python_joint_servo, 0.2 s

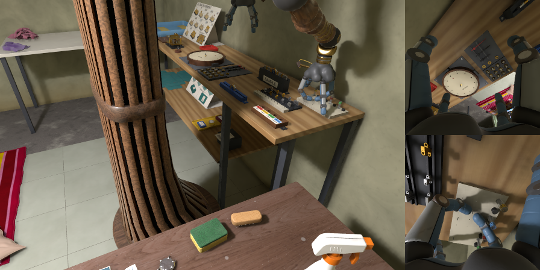R joints 29 30 -61 51 27 -69 53, 672 -232 915, 0 -1 -100, 82 -57 0, 11, tips 0 -15 162, 146 0 157, 0 15 162, -146 0 158. L joints -38 35 73 89 -34 -98 53, 663 337 1144, 0 0 -100, 0 -100 0, 195, tips 0 110 179, 110 0 179, 0 -110 179, -110 0 179. Torso joints 785. Base. Camera -323 -927 1447, 42 72 -55, 87 -50 0
right.servo_j([0.505, 0.520, -1.065, 0.887, 0.478, -1.200, 0.923])
right.gripper.move(0.011)
right.move_thumb(0.000, -0.015, 0.162)
right.move_index(0.146, 0.000, 0.157)
right.move_middle(0.000, 0.015, 0.162)
right.move_ring(-0.146, 0.000, 0.158)
left.servo_j([-0.670, 0.611, 1.278, 1.549, -0.588, -1.716, 0.924])
left.gripper.move(0.195)
left.move_thumb(0.000, 0.110, 0.179)
left.move_index(0.110, 0.000, 0.179)
left.move_middle(0.000, -0.110, 0.179)
left.move_ring(-0.110, 0.000, 0.179)
torso.move(0.785)
base.move(0.000, 0.000, 0.000)

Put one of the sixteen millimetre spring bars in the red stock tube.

right.servo_j([0.503, 0.519, -1.064, 0.883, 0.478, -1.193, 0.922])
right.move_thumb(0.000, -0.016, 0.162)
right.move_index(0.147, 0.000, 0.157)
left.servo_j([-0.671, 0.610, 1.278, 1.551, -0.588, -1.717, 0.924])
